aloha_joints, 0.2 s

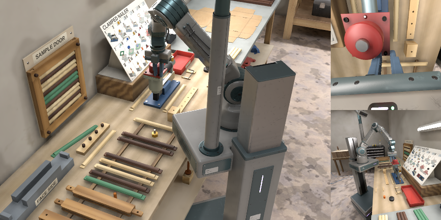R joints -75 38 -62 119 44 51 26, 442 192 191, 0 0 -100, -63 -78 0, 17. Torso joints 533. Base. Camera -1114 655 1179, 77 -24 -59, -31 -95 -1
[-1.317, 0.656, -1.090, 2.074, 0.767, 0.889, 0.460, 0.15, 0.533, 0.000, 0.000, 0.000]

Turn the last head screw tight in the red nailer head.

[-1.265, 0.602, -1.008, 2.081, 0.695, 0.842, 0.121, 0.17, 0.533, 0.000, 0.000, -0.001]
